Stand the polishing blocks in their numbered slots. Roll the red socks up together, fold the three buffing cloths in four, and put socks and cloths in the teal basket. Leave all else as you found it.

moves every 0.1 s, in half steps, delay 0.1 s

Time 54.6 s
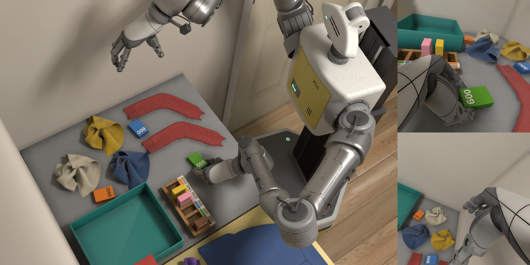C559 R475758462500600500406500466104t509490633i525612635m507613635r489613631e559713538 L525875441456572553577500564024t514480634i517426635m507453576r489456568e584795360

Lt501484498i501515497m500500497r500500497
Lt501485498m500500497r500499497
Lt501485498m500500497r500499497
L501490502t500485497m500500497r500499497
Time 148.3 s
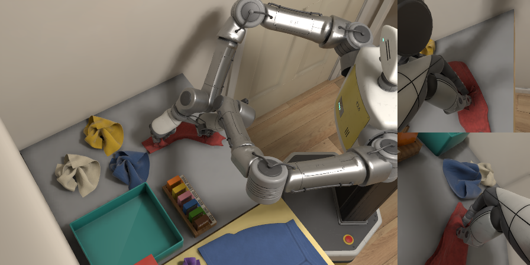C559 R488874468489598518414500449000t518544632i518560634m507548568r489546561e559782538 L530874475500600500595501468000t517457633i518441634m507452568r489454561e565789387

R497498499t498490502r500499506 L506498498t499507501i499494501r500501506
R497500499t499491501i499507501m500500502r500499505 L506498498t499508501i499492501m499500502r500501505
R499500498t500496500i500502500m500500502 L506498498t500503500i500497500m499500502
R499498498t499496500i499504500m500500502 L506498498t499505500i499495500m500500502
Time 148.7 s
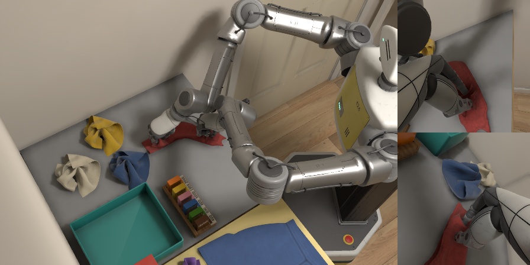C559 R487874467489598518414500449007t516534634i517567636m507547576r489544570e559783537 L531874475500600500595501468005t516465634i517434635m507453576r489456570e565789387

R497498499t500498500i500503500m500500502 L506498498t500501500i500498500m500500502
R497500499t499495500i499506500m500500502 L506498498t499504500i499496500m500500502
R497500499t500497500i500503500m500500502 L506498500t500502500m500500502
R497500499t499495500i499506500 L508498499t499505500i499495500
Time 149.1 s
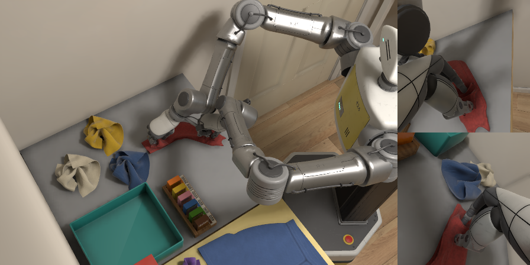C559 R486875467489598518414500449012t515531634i517570635m507547578r489543571e559783536 L531874474499600500595501468011t515468634i517430635m507453579r489457571e565789386

R497500499 Lt500502500i500498500m500500501
R499500498t499494500i500507500 L506498498t499504500i500496500
R499502498t499495500i500505500 L506500498t500502500i500498500
R499502498t499493500i500506500 L506500498t499504500i500495500
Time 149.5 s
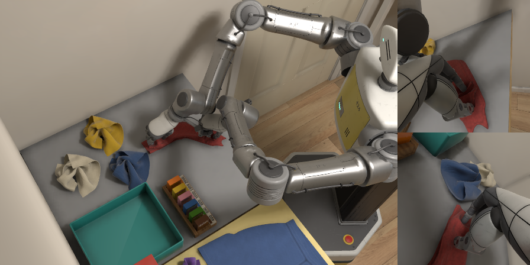C559 R485875467489598518414500449019t515526634i516576635m507548580r489543571e559783536 L532874474499600500595501468017t515472634i516427635m507453580r489457571e565788386

R497502499t499493500i500506500 L506498500t500502500i500498500
R497502497t499493500i500507500 L506498500t499504500i500496500
Rt499493500i500507500 L506498500t500502500i500498500
R497502499t499494500 L506500498t499504500i500496500
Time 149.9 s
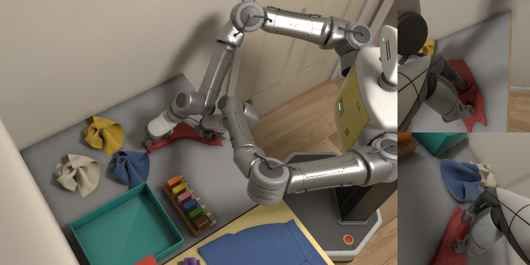C559 R484875466489598518414500449028t514521634i516581635m507548580r489543571e559784535 L533874474499600500595501469022t514476634i516422635m507453580r489457571e565788386

R497500499t499493500i500506500 L508498497t500502500i500498500
R497500499 Lt499505500i499496500
R499500498t499493501i500506501 L506498500t500502500i500499500
R499500498 L506500500t499504500i500496500
